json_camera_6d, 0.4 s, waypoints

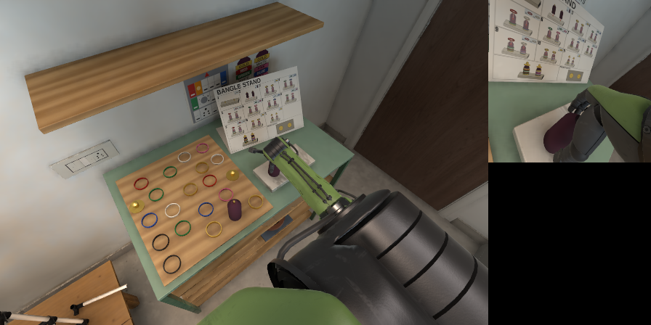R 125 -3 913, 0 60 80, 36 -75 56, 75, tips 15 2 124, 21 91 126, 4 91 125, -13 90 122. Base. Head -37 53. Camera 827, 0 -60 -80
{"arm": {"position": [0.125, -0.003, 0.913], "rotation": [-0.933, -0.290, 0.215, 0.361, -0.746, 0.560], "gripper": 0.075, "thumb": [0.015, 0.002, 0.124], "index": [0.021, 0.091, 0.126], "middle": [0.004, 0.091, 0.125], "ring": [-0.013, 0.090, 0.122]}, "base": [0.000, 0.000, 0.000], "head": [-0.638, 0.927]}

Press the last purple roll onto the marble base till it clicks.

{"arm": {"position": [0.127, -0.022, 0.889], "rotation": [-0.896, -0.355, 0.265, 0.443, -0.716, 0.539], "gripper": 0.074, "thumb": [0.015, 0.003, 0.124], "index": [0.021, 0.092, 0.126], "middle": [0.004, 0.091, 0.125], "ring": [-0.013, 0.092, 0.121]}, "base": [0.000, 0.000, 0.001], "head": [-0.638, 0.927]}
